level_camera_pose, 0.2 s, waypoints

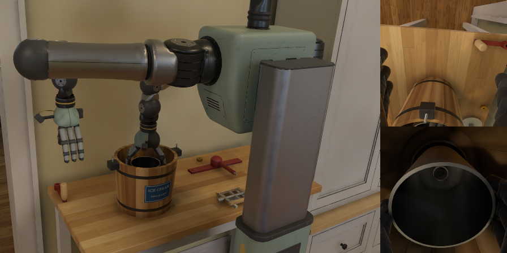R -124 653 1319, -4 100 1, -100 -4 -6, 117, tips 0 -73 146, 23 57 147, 0 62 147, -23 56 147. L -369 541 1193, 0 100 -2, -53 1 85, 126, tips 0 76 145, 23 -74 147, 0 -74 147, -23 -74 147. Base. Camera 806, 2 35 94, 100 -6 0
R469663580496600501400496494117t500500500i500500500m500500500r500500500 L408635548500600498447501585126t500500500i500500500m500500500r500500500 B500500500

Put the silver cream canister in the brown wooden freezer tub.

R469654580496600501400496494126t500497500i500512500m500508499r500514499
